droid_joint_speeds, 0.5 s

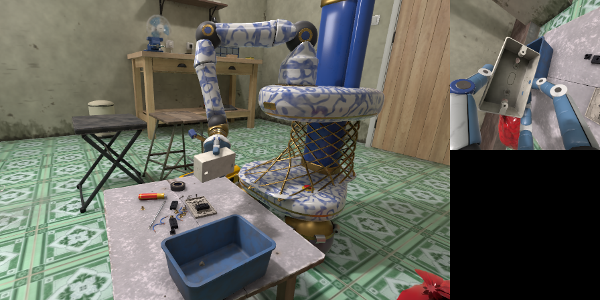R joints 34 85 17 110 100 56 -17, 488 120 167, 51 80 -32, -17 -27 -95, 47, tips 0 -64 149, 12 9 148, -12 10 148. Torso joints 249. Camera 816 664 417, -53 -80 -29, -84 54 3

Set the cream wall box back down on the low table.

[0.13, -0.19, -0.28, 0.27, 0.13, 0.06, -0.83, 0.77, 0.000, 0.000, 0.000, 0.000, 0.000, 0.000, 0.000, 0.000, 0.000, 0.001]
